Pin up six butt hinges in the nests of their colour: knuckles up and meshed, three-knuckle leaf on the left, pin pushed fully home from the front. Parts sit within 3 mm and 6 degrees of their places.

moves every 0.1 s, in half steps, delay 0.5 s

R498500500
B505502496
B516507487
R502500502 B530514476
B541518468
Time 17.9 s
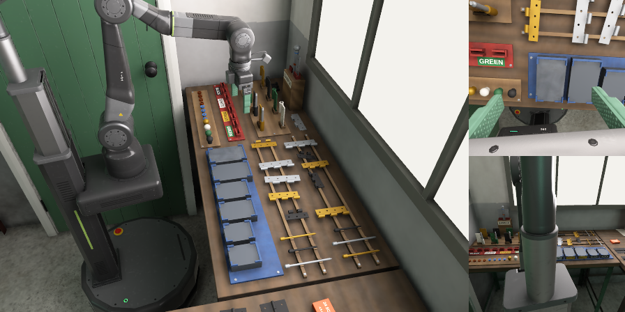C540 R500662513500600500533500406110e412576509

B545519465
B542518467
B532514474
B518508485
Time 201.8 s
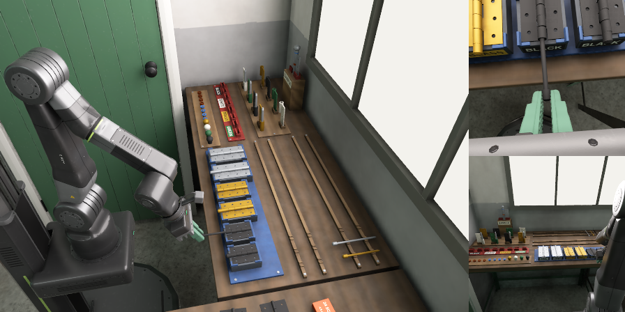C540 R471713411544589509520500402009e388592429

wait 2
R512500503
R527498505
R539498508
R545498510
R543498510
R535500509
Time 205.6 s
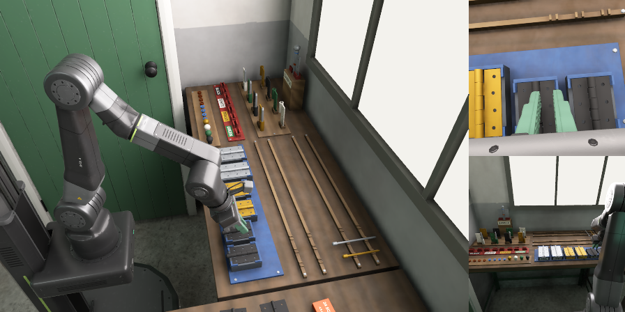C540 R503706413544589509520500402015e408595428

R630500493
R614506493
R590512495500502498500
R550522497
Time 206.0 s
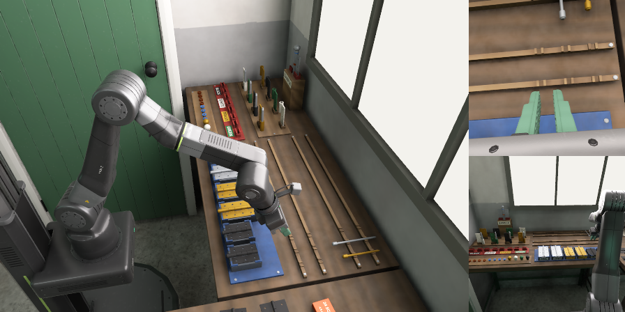C540 R533706411543590509520501402015e431605427

R518526500
R502514500
hold
hold
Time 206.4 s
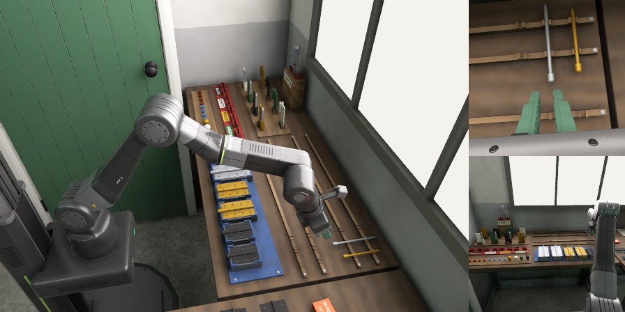C540 R564707409543590509520501402015e452620426

hold
R498498502
hold
hold
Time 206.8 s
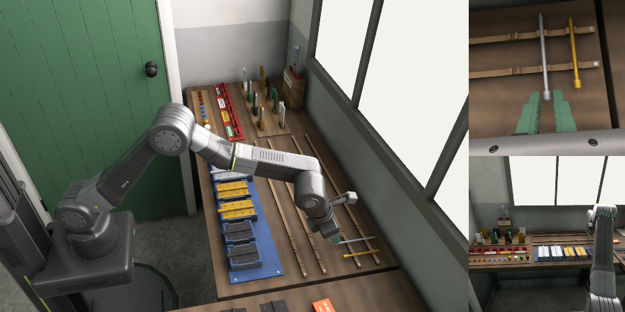C540 R569712409544590509519500402015e459626425

R496496502
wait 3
R498508500498498500506
R498520500
R498530502
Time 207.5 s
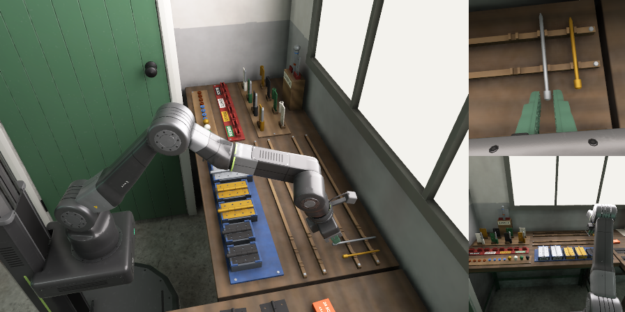C540 R569712409544589509519500402015e458626425

R498534500
R498526500
R496516500
R496506500
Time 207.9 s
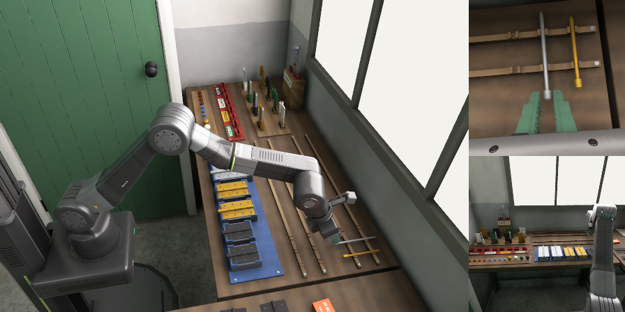C540 R569713409544590508520500402015e458626425

R498502500
hold
hold
R498496502500500500479
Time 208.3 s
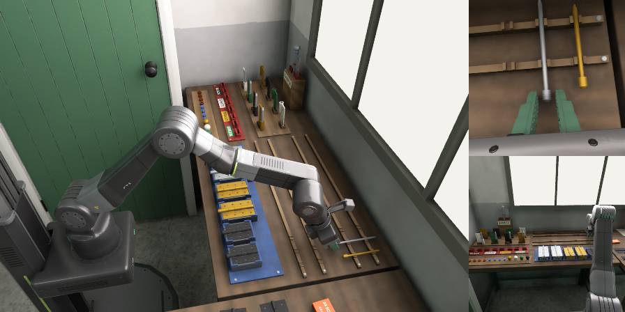C540 R569719409544590508520500402021e460628425

hold
hold
R498498500
hold
hold
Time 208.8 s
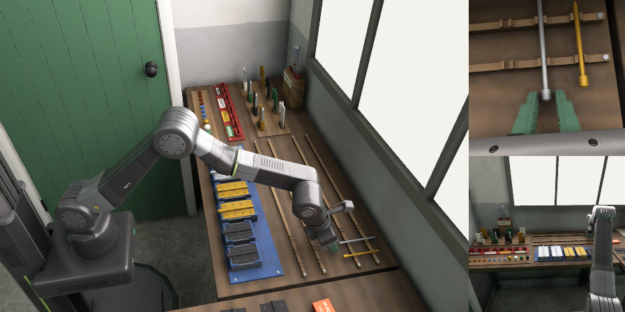C540 R568720409544590508520500402021e461629425

R498496500
R498484500
R496466502
R487442509
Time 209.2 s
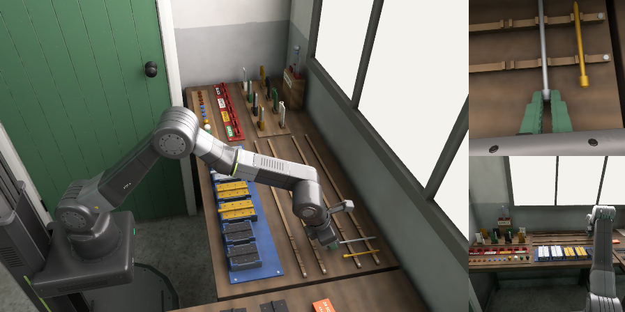C540 R568720409544590508520500402009e461629425

R472430521
R440448540
R410478561
R395492571
R391496573
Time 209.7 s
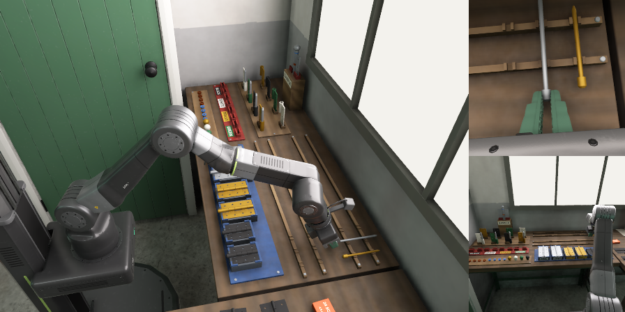C540 R568717409544590508520500402009e460627425

R393498571
R393498571
R393498573
R393498573
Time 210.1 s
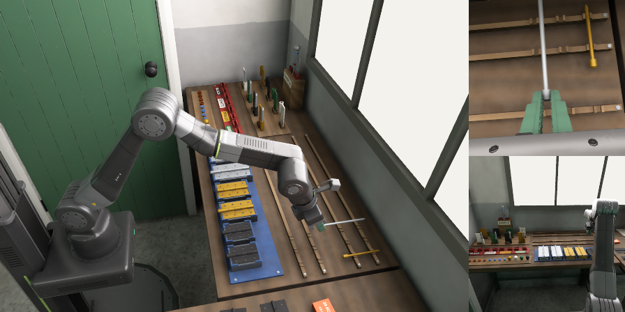C540 R559707415544589508520500402009e447615430

R393500571
R393500571
R393498571
R393498571
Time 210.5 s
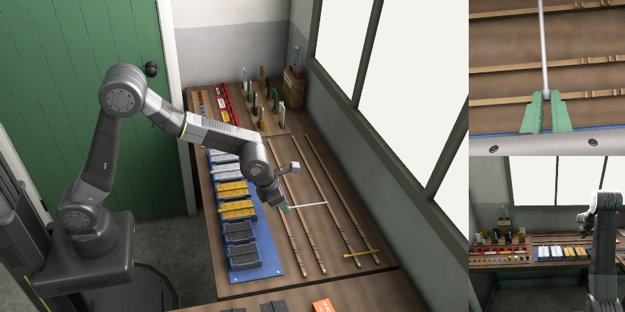C540 R532706433544589508520499402009e429604436

R395498571
R395498571
R395498571
R393500571
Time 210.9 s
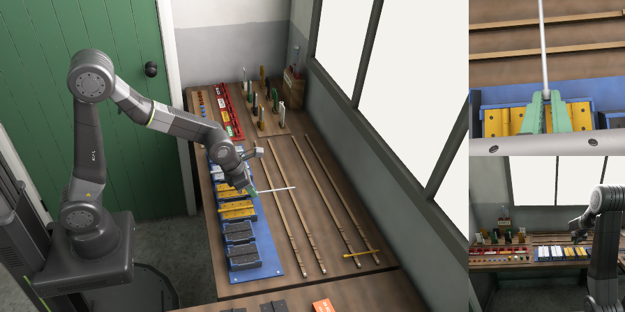C540 R509706449544589508520499402009e410597440

R393500573
R395500573
R397500571
R399500571
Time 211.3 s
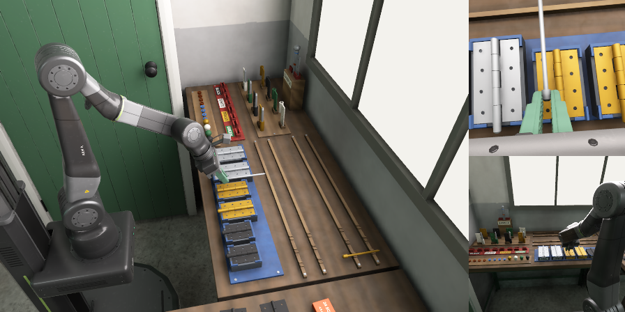C540 R485706465544589508519499402009e394593439

R408498564
R425500552
R451508535
R474512521
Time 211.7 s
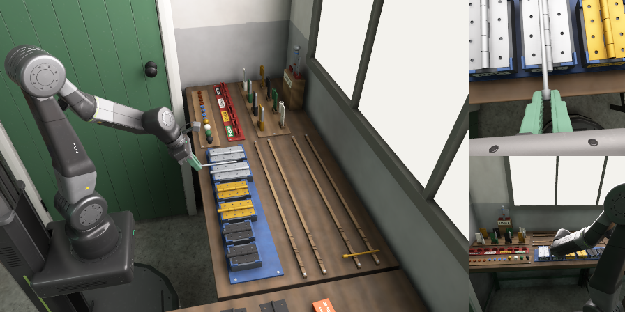C540 R464706479544589508519499402009e383592434

R491508509500500502500
R498502502
hold
hold
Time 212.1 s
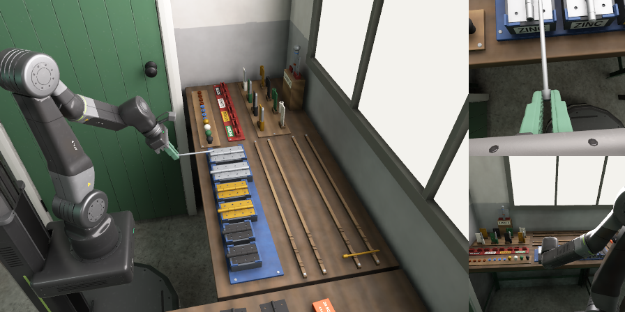C540 R441706494544589508520499402009e380592432

hold
R502500500
R504500498
R504500498
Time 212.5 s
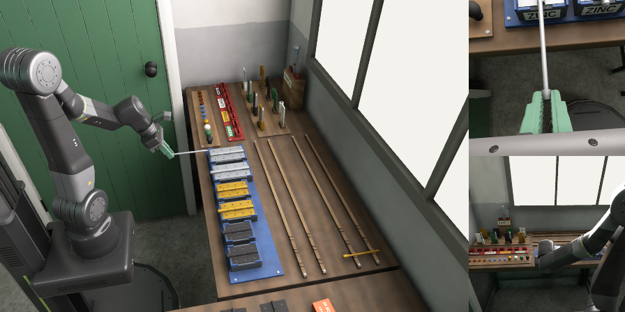C540 R437708497543590508520500402009e381592434

R502500498
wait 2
R496510498
R492520499
R496526500
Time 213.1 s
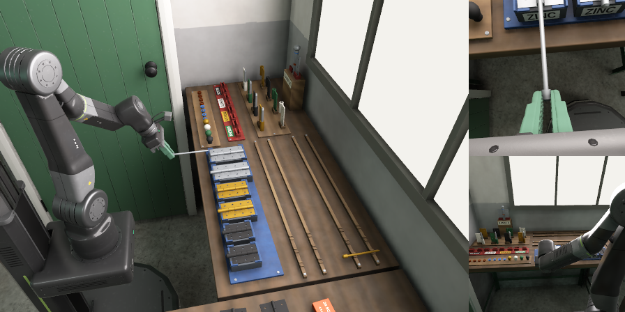C540 R438708497543590508520500402009e381592435

R502526500
R504516500
R502504500502498500500
R500500498
hold
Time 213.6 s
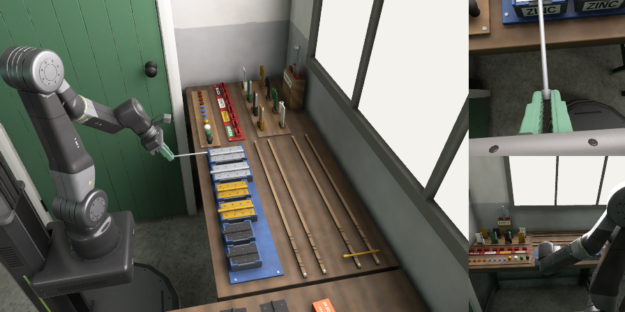C540 R437711497543590508520499402009e382592436

hold
R504498502
R510498501
R512500501
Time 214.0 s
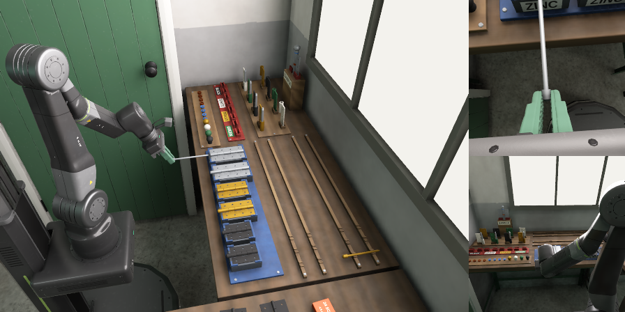C540 R438714497543590509520500402009e383592440

R512500501500502498500
R510498501
R510498501
hold
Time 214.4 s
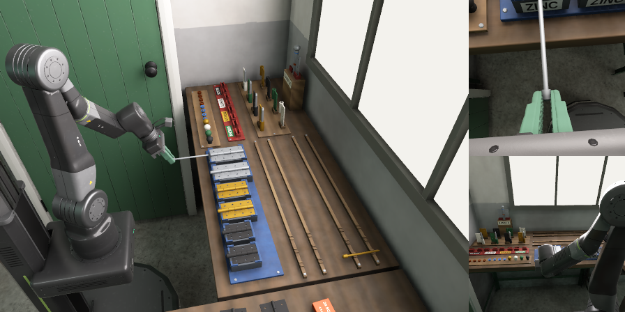C540 R438714497543590509521500402009e383592440

hold
hold
hold
R516500502
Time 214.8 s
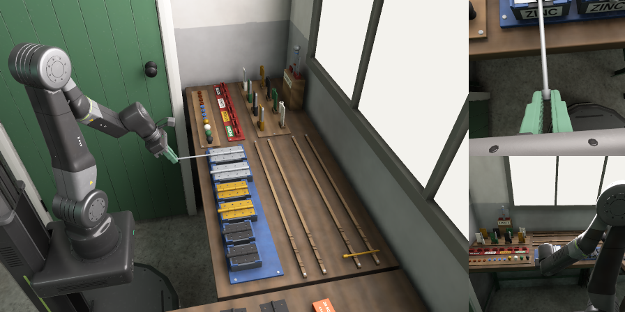C540 R441714498544589509520500402009e384592442

R535498507
R551498509
R559498510
R561498510
R561498510
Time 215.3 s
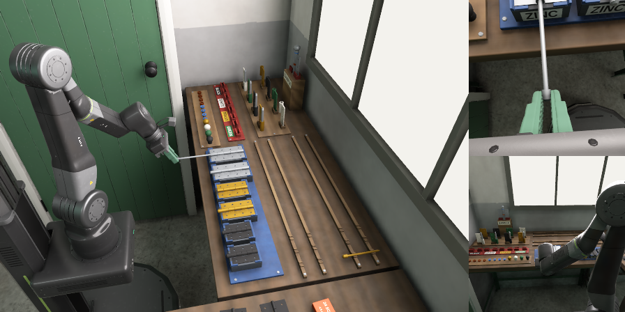C540 R441714498544589509520500402009e384592442

R557498510
R553498509
R543498508
R533498505
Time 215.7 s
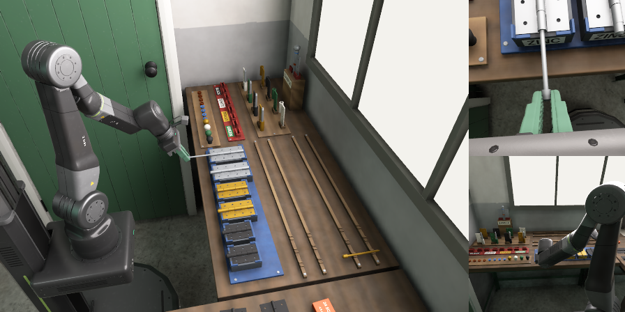C540 R453714500544589509520500402009e388593447

R524498504
R516500502
R508500501
hold
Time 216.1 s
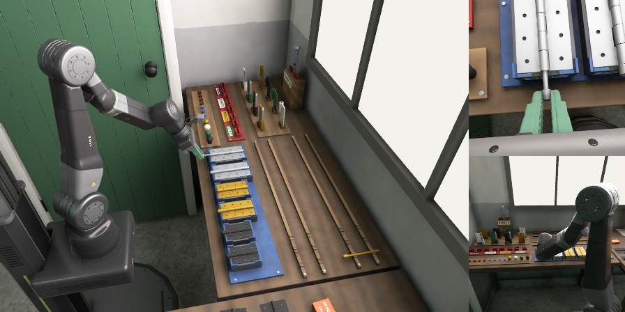C540 R465714503544589509520500402009e394595452

hold
R500500498
hold
hold
